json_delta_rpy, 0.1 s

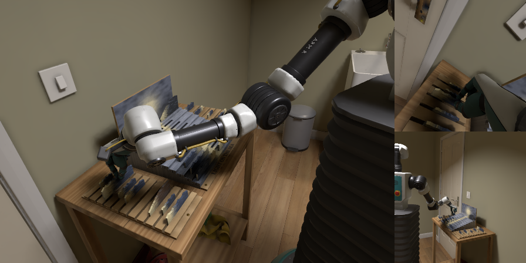R 587 -449 910, 4 -8 -100, 43 -90 9, 0, tips 15 39 124, 16 54 125, 6 43 71, -10 40 63, -21 40 57. Base. Camera 662 123 1354, -44 -73 -52, -84 55 -6

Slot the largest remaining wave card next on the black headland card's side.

{"arm": {"position": {"x": -12.4, "y": -3.7, "z": 17.6}, "rotation": {"roll": -1.1, "pitch": 0.8, "yaw": -1.7}, "ring": {"ring_x": 0.0, "ring_y": -0.1, "ring_z": -1.4}}}
